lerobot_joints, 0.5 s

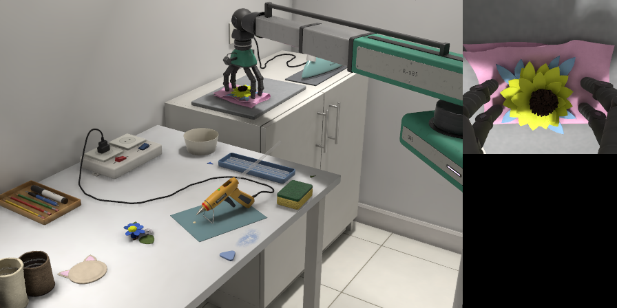R joints 67 180 193 0 -90 -10, 378 -787 843, 0 0 -100, 55 -84 0, 101, tips 18 -59 147, 18 58 146, -18 59 147, -18 -59 147. Torso joints 759. Camera 931 1190 1555, -22 -88 -42, -97 26 -2
{"j1.pos": 67.4, "j2.pos": 180.3, "j3.pos": 192.6, "j4.pos": 0.0, "j5.pos": -90.0, "j6.pos": -10.5, "grip.pos": 80, "thumb_x.pos": 18.4, "thumb_y.pos": -58.8, "thumb_z.pos": 146.8, "index_x.pos": 18.4, "index_y.pos": 58.1, "index_z.pos": 146.4, "middle_x.pos": -18.4, "middle_y.pos": 58.9, "middle_z.pos": 146.6, "ring_x.pos": -18.4, "ring_y.pos": -59.0, "ring_z.pos": 146.8, "t1.pos": 758.7}

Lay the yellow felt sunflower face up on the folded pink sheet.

{"j1.pos": 67.4, "j2.pos": 180.3, "j3.pos": 192.6, "j4.pos": 0.0, "j5.pos": -90.0, "j6.pos": -10.5, "grip.pos": 80, "thumb_x.pos": 18.4, "thumb_y.pos": -59.0, "thumb_z.pos": 146.7, "index_x.pos": 18.4, "index_y.pos": 58.2, "index_z.pos": 146.7, "middle_x.pos": -18.4, "middle_y.pos": 58.4, "middle_z.pos": 147.0, "ring_x.pos": -18.4, "ring_y.pos": -59.3, "ring_z.pos": 146.7, "t1.pos": 803.7}
